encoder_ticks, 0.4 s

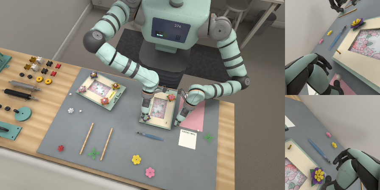R joints 100 35 -101 107 -152 81 -95, 485 -18 91, 0 0 -100, 100 -1 0, 22, tips 13 15 90, 14 63 92, 5 37 63. L joints 34 48 -41 120 56 -89 72, 454 159 31, 0 0 -100, -96 27 0, 21, tips 14 -16 91, 13 -63 92, 6 -37 63. Torso joints 277. Base. Camera 812 14 911, -46 -8 -88, -24 97 4
3187,2450,896,3266,321,2970,965,22,13,15,90,14,63,92,5,37,63,2431,2589,1581,3411,2683,1037,2864,21,14,-16,91,13,-63,92,6,-37,63,277,0,0,2048

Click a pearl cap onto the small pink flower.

3187,2450,896,3266,321,2970,965,22,13,15,90,14,63,92,5,37,63,2416,2575,1567,3391,2643,1061,2851,14,15,-21,91,14,-56,92,6,-37,63,277,0,0,2048
